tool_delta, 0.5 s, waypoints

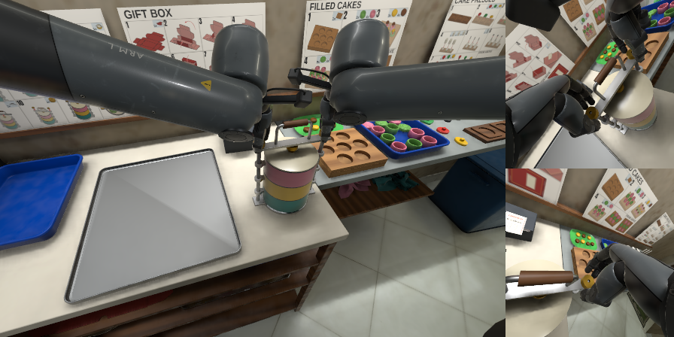R 174 289 439, 0 100 0, 36 0 93, 34, tips 14 21 123, 26 71 124, 6 71 124, -13 42 60. L 17 288 396, -1 100 0, -16 0 -99, 32, tips 17 -22 124, 26 -70 124, 6 -71 125, -13 -41 60. Base. Head -7 43. Camera 512, 0 69 73, 100 0 0

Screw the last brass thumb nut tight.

R492502472500500500501t502500500i500501500m500501500r500499506 L493505472500500500501t500501500i500499500m500499500r500501507 B500500500
